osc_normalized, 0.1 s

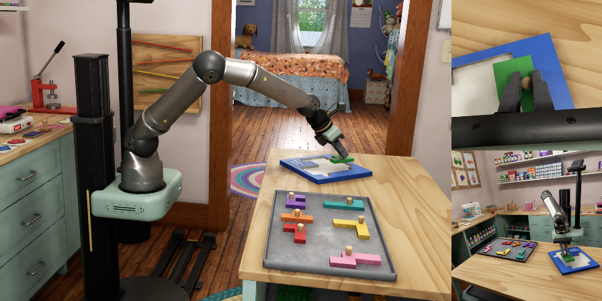R 720 126 79, 58 27 -76, 41 -91 -1, 13. Base. Camera 564 -1468 524, -15 95 -28, 99 16 3

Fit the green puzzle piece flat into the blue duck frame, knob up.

[-0.002, -0.002, -0.006, 0.000, 0.000, 0.008, 1.00, 0.000, 0.000, 0.000]
